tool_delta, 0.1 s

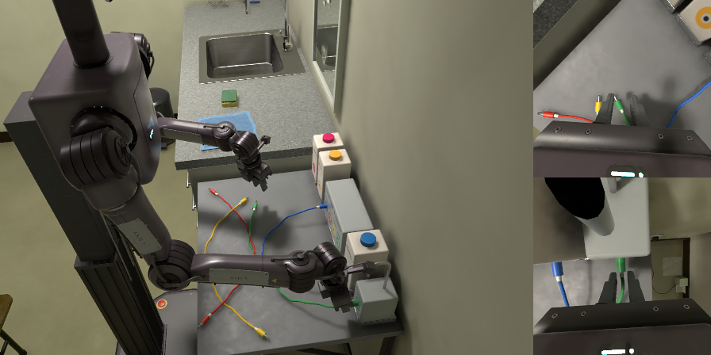R 159 995 595, 25 97 3, 14 0 -99, 17. L -66 966 1034, 16 97 18, 75 0 -66, 26. Base. Camera 1057, -3 67 74, 100 5 0

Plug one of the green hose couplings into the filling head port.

R500500500500500500509 L481506492504500483500 B500500500
